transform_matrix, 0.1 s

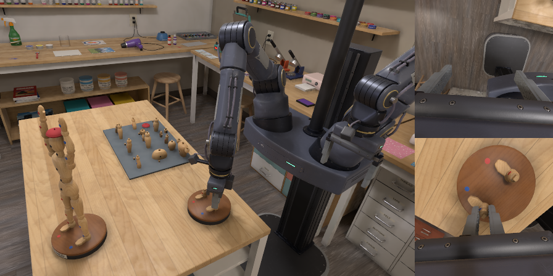R 464 8 60, 0 0 -100, -79 -61 0, 15. L 240 256 265, 0 0 -100, 0 -100 0, 110. Base. Camera 923 499 707, -54 -66 -52, -80 60 7
right matrix: 0.612 -0.791 0.004 0.464 -0.791 -0.612 -0.004 0.008 0.005 0.000 -1.000 0.060; gripper: 0.015
left matrix: 1.000 0.000 -0.002 0.240 0.000 -1.000 -0.001 0.256 -0.002 0.001 -1.000 0.265; gripper: 0.110
base: 0.000 0.000 0.000

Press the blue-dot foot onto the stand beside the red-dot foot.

right matrix: 0.612 -0.791 0.004 0.464 -0.791 -0.612 -0.004 0.008 0.005 -0.001 -1.000 0.055; gripper: 0.000
left matrix: 1.000 0.000 -0.001 0.240 0.000 -1.000 -0.001 0.256 -0.001 0.001 -1.000 0.265
